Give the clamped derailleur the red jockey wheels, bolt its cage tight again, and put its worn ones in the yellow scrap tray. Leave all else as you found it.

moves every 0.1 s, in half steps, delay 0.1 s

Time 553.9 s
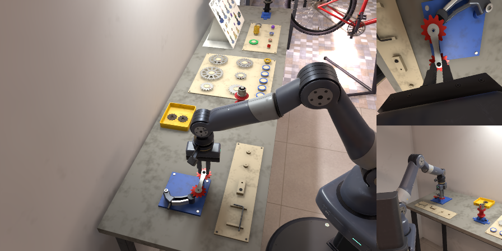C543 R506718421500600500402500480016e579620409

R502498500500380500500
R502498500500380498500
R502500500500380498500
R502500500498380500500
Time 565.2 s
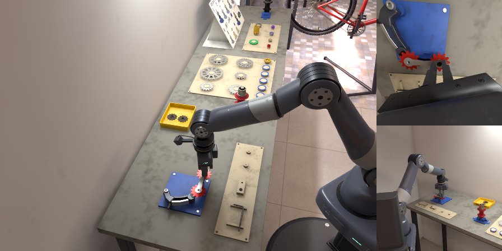C543 R506719421500600500493500600016e579620409

R500498500500450500500
R500498500500406500500
R502498500500384500500
R502498500500378500500
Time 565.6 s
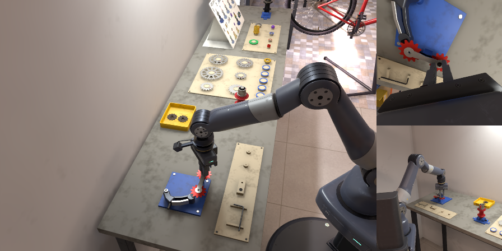C543 R506719421500600500431500572016e579620409

R502498500500380500500
R502500500498380500500
R502500500498380500500
R502498500500380500500
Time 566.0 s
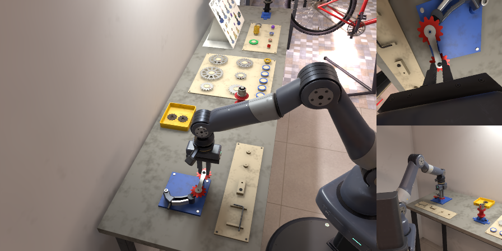C543 R506719421500600500400500491016e579620409

R502498500500380500500
R502498500500380498500
R500500500500380498500
R500500500498378500500
